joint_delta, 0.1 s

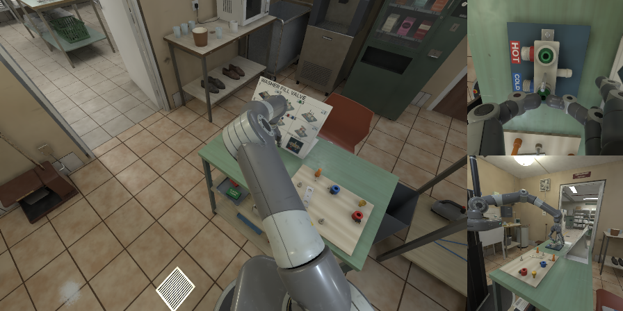R joints -42 67 -47 73 31 75 -7, 695 191 78, -4 2 -100, 90 -44 -5, 6, tips 0 -18 158, 30 95 177, 0 11 160, -30 98 175. Torso joints 874. Base. Camera 14 176 877, 61 16 -78, 25 -97 0

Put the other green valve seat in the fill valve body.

R495500498508505488502494t500506497i500500500m500492496r500500500 B500500500
